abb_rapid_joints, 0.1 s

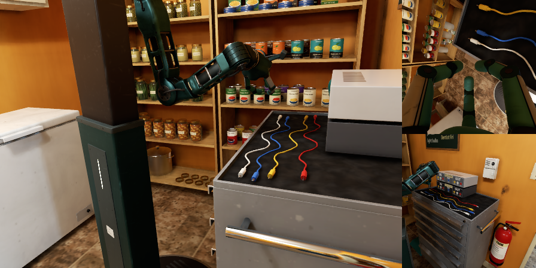R joints 75 4 118 80 -91 122, 360 -252 1092, 65 12 -75, -74 -13 -66, 24, tips 0 -20 153, 18 10 152, -18 10 152. Torso joints 813. Base. Camera -536 -844 1272, 66 69 -30, 71 -70 -5
MoveAbsJ [74.9,4.0,118.2,79.8,-90.7,122.5], vmax, fine, tool0;
g_MoveTo 24.4;
Set_thumb [0.0,-20.3,152.6];
Set_index [17.8,10.2,152.3];
Set_middle [-17.9,10.3,152.2];
Set_torso [813.2];
Set_base [0.0,0.0,0.0];

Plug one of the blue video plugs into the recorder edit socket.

MoveAbsJ [70.9,13.1,102.1,81.1,-92.2,115.1], vmax, fine, tool0;
g_MoveTo 24.7;
Set_thumb [0.0,-20.6,151.8];
Set_index [18.2,10.2,152.4];
Set_middle [-18.3,10.2,152.3];
Set_base [-0.1,0.0,0.0];
